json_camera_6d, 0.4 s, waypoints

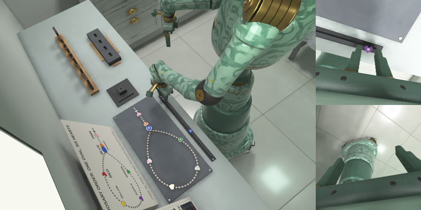R 69 -374 1294, 9 50 86, 21 -86 47, 110. L 27 -42 1180, 9 50 86, -63 -64 44, 28. Base. Camera 1895, -9 -50 -86
{"right": {"position": [0.069, -0.374, 1.294], "rotation": [-0.974, -0.134, 0.182, 0.207, -0.856, 0.474], "gripper": 0.110}, "left": {"position": [0.027, -0.042, 1.180], "rotation": [-0.774, 0.581, -0.251, -0.626, -0.643, 0.442], "gripper": 0.028}, "base": [0.000, 0.000, 0.000]}

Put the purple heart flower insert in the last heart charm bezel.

{"right": {"position": [0.069, -0.374, 1.294], "rotation": [-0.974, -0.134, 0.182, 0.207, -0.856, 0.474], "gripper": 0.110}, "left": {"position": [0.027, -0.036, 1.188], "rotation": [-0.774, 0.581, -0.253, -0.627, -0.644, 0.439], "gripper": 0.028}, "base": [0.000, 0.000, 0.000]}
